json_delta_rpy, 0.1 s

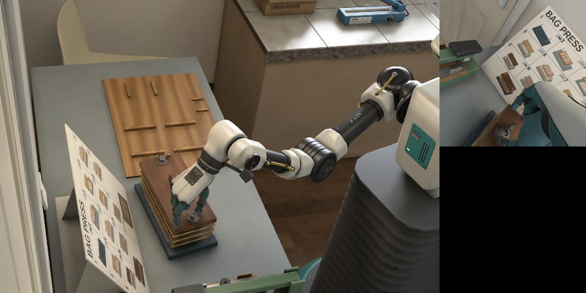R 725 -118 138, 0 0 -100, 99 17 0, 32, tips 11 14 124, 15 79 125, 6 44 74, -10 40 66, -21 39 59. Base. Camera 1246 707 1251, -43 -61 -67, -87 48 12

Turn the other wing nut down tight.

{"arm": {"position": {"x": 6.7, "y": 3.5, "z": 0.1}, "grip": 0.35}}
